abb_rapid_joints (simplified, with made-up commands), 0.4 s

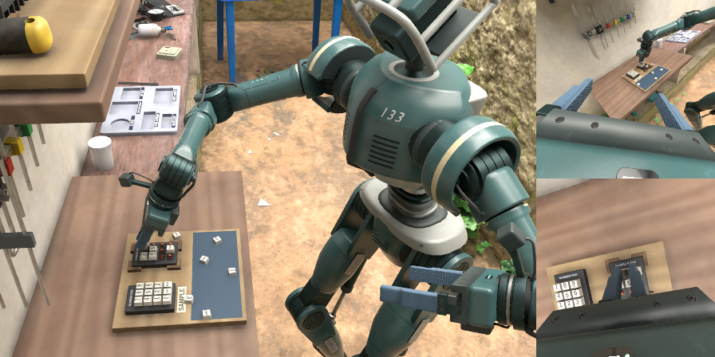R joints 70 29 -77 87 -133 87 78, 585 -161 73, 40 -17 -90, -39 -92 0, 14. L joints -5 59 52 109 125 -89 116, 355 388 357, 52 -80 -30, -82 -37 -44, 110. Torso joints 420. Base. Camera 766 733 900, -39 -70 -60, -88 47 3
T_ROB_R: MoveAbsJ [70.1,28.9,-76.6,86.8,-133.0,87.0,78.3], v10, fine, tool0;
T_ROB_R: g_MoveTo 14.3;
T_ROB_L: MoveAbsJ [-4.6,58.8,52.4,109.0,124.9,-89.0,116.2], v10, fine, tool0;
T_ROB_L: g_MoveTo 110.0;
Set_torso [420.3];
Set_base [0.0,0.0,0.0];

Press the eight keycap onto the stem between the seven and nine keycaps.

T_ROB_R: MoveAbsJ [69.2,28.9,-77.0,86.5,-133.6,86.0,78.4], v30, fine, tool0;
T_ROB_R: g_MoveTo 9.2;
Set_base [-0.1,-0.1,0.0];
